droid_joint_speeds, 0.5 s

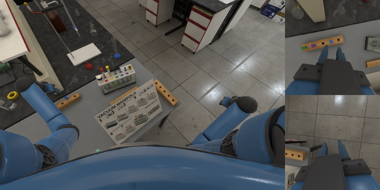R joints 52 -2 125 6 -95 -10, 357 -529 225, 37 -30 -88, -63 -78 0, 36. L joints 41 24 89 11 -93 -26, 529 553 205, 38 7 -92, 22 -97 1, 30. Torso joints 827. Base. Camera 95 -4 885, 48 -3 -88, -6 -100 0

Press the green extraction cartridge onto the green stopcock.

[0.00, 0.00, 0.00, 0.00, 0.00, 0.00, 0.62, 0.37, 0.10, -0.52, -0.05, 0.54, 0.11, 0.69, 0.000, 0.000, 0.000, 0.000]
